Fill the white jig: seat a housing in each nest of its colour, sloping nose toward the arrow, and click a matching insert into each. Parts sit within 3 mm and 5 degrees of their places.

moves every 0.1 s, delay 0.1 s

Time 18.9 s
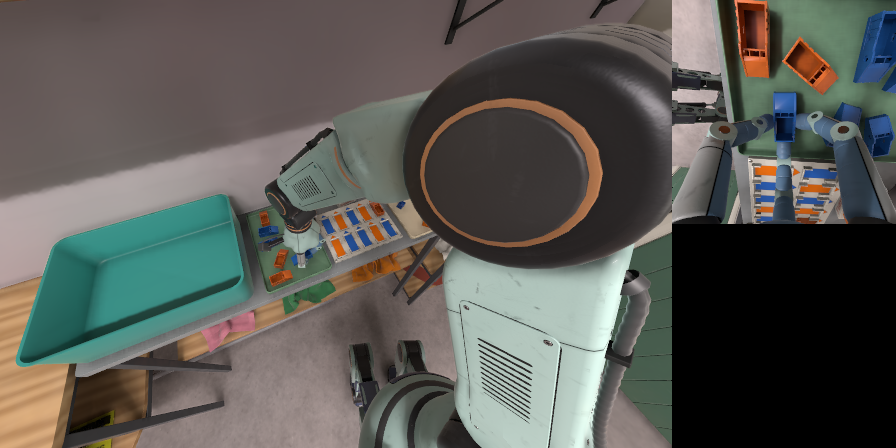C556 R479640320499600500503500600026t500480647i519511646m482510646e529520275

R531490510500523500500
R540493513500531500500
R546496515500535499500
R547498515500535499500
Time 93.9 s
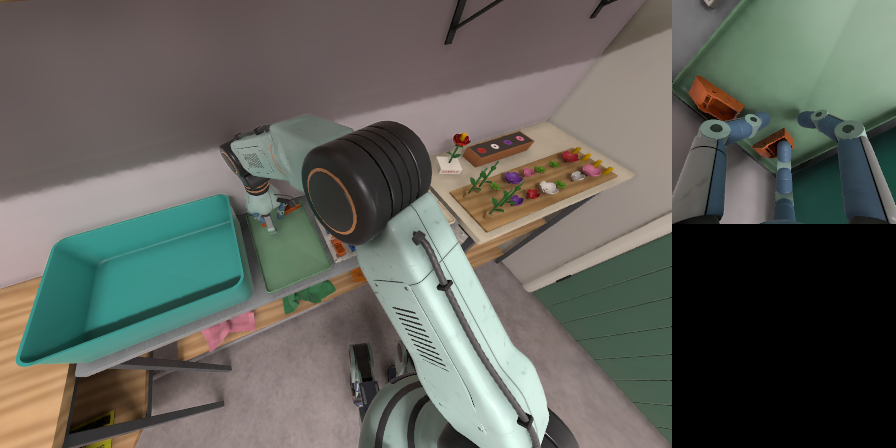C556 R451641345499600500432499426037t500473646i523513646m477514646e509542290

R502499493
R501498496
R501496498
R500494500
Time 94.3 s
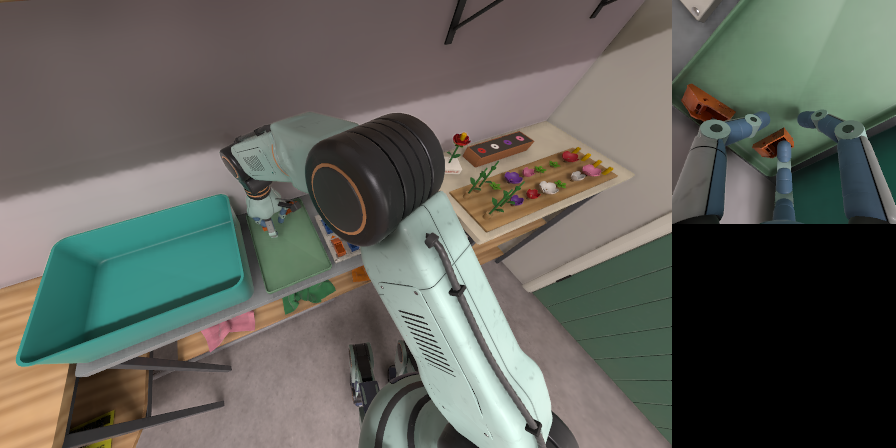C556 R452641342499600500432499426037t500473646i523513646m477514646e510540289

R499492501
R497489502500499500500
R493488503500498500500t500498500i502501500m498501500
R488492504500497500500
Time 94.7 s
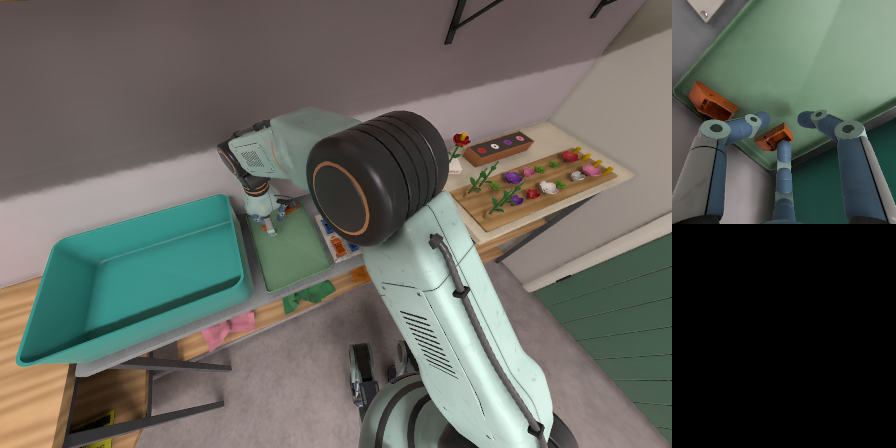C556 R451636343499600500433499426037t500473646i523513646m477514646e510540289

R484497506500496500500
R487501505
R492503503500498500500
R497502501500499500500
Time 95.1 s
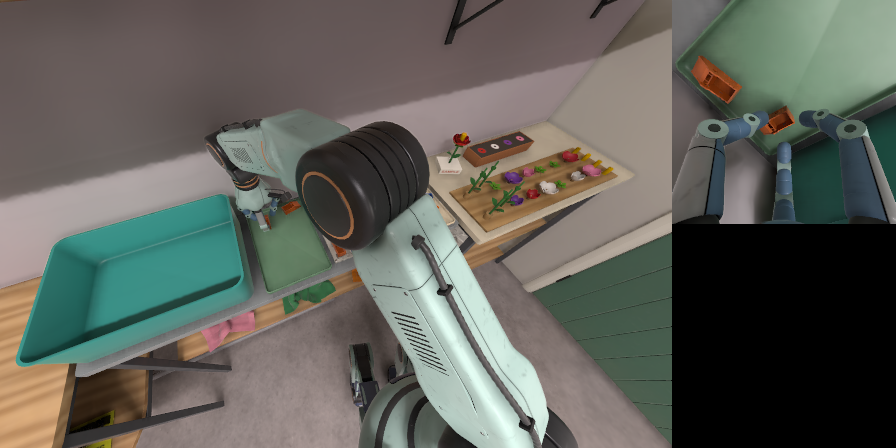C556 R446635345499600500436499423041t500471646i525514646m475515646e506544290

hold
hold
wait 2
R499505502
R498510503
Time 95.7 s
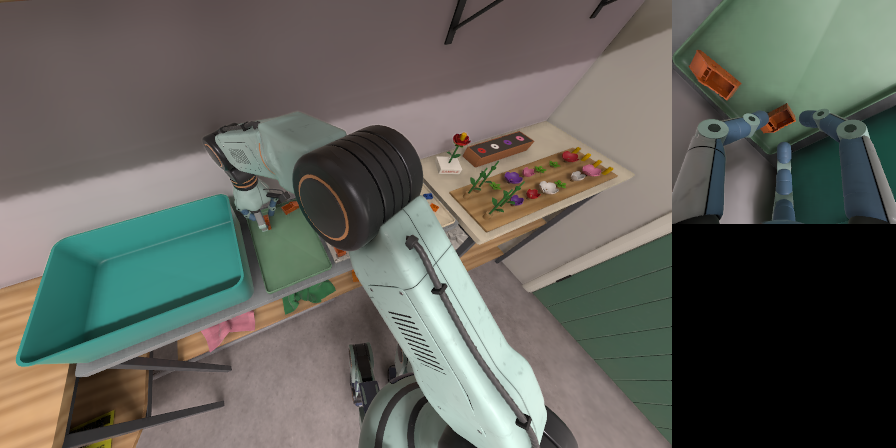C556 R445636345499600500437499422041t500471646i525514646m475515646e506544290

R498513502500499499500
R499514500t500503500i497498500m503498500
R500510500500500500500t500503499i496498499m504498499
R500506500t500503500i498499500m503498500
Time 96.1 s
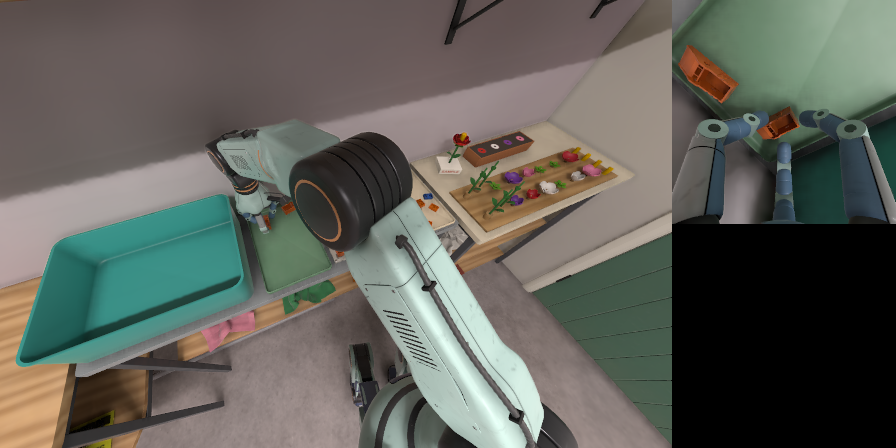C556 R444641345500600500438500422039t500473646i524514646m476514646e504547291

Rt500503499i497498499m503498499
Rt500499500i501500500m499500500
Rt500502499i496498499m504498499
Rt500503501i497499501m503499501
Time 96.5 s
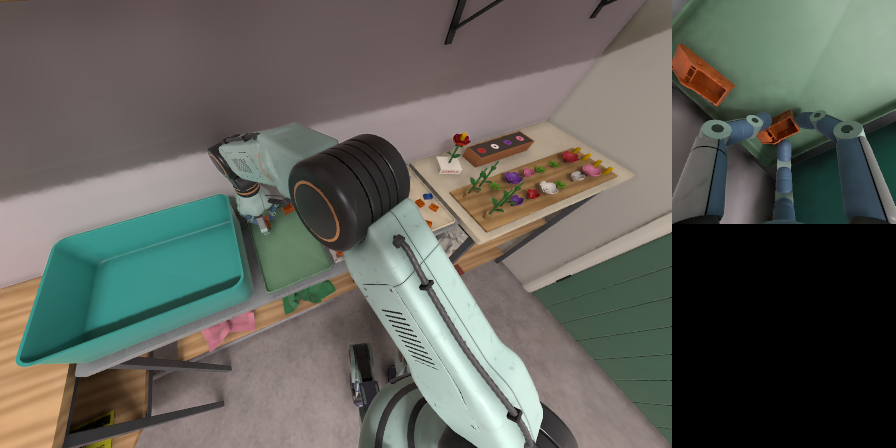C556 R444642345500600500437500422033t500475646i521512646m479512646e504548292

Rt500503501
Rt500503501i497498501m503498501
Rt500505500i496497500m504497500
Rt500500499i500499500m502498500
Rt500503499i495497498m504497498
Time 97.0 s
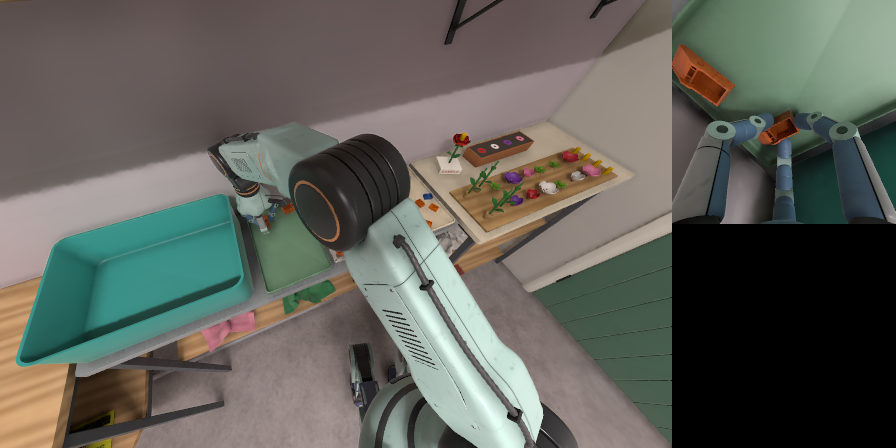C556 R444642345500600500437500422027t500478647i518511647m482511647e504547292

Rt500505498i494496497m506496497
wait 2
R501495500
R502488500
R507480501
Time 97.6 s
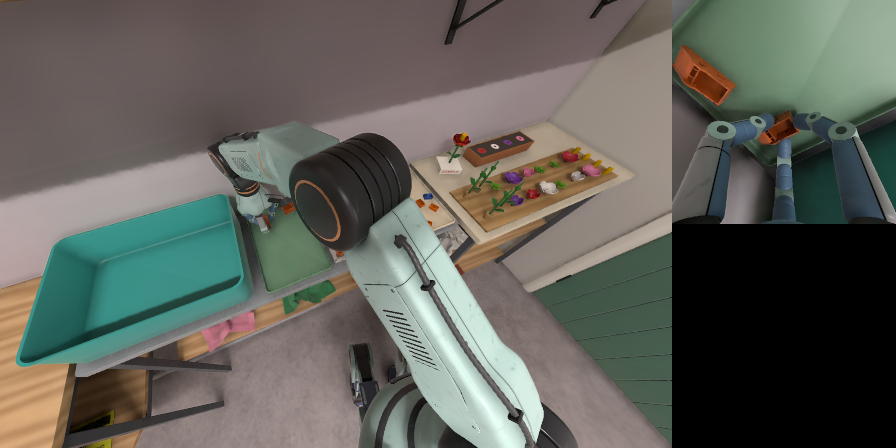C556 R445641345500600500437500422026t500478647i518510647m483510647e504547291

R515476502
R529480503
R542485505500499500500
R550490505
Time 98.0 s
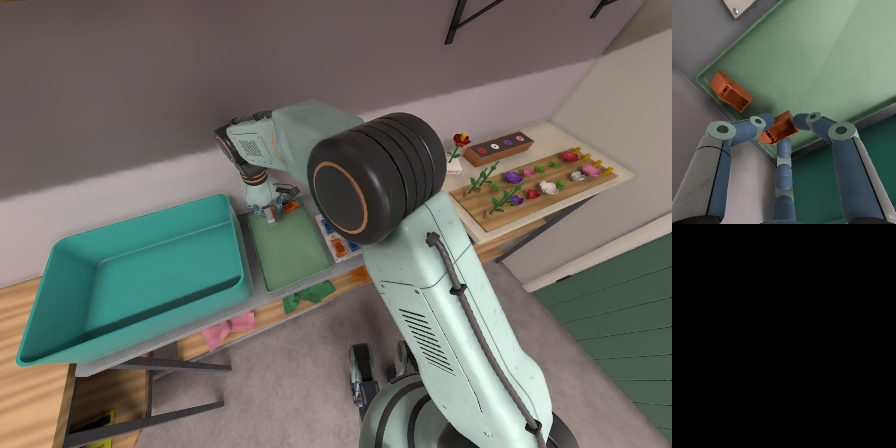C556 R454632347499600500438500422026t500478647i518510647m483510647e510540290

R554494505
R555497505
R553499506
R554499506500499499500
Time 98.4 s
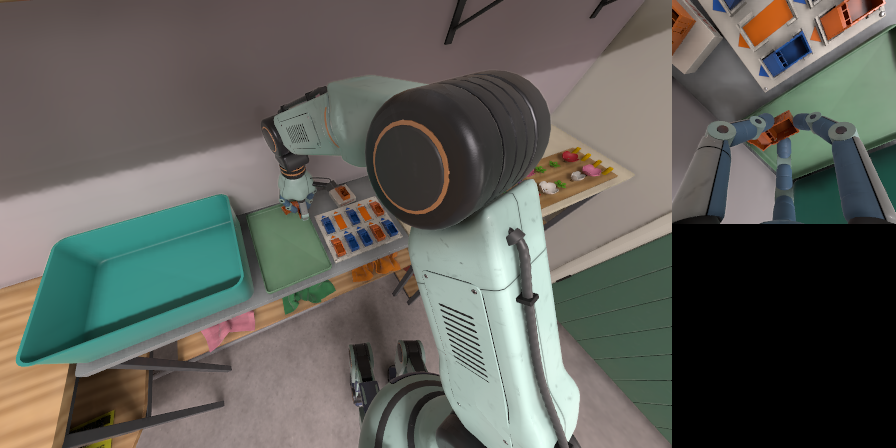C556 R480630350499600500438499421026t500478647i518510647m483510647e526529287

R555500506
R555501506500499499500
R553503506
R552505506
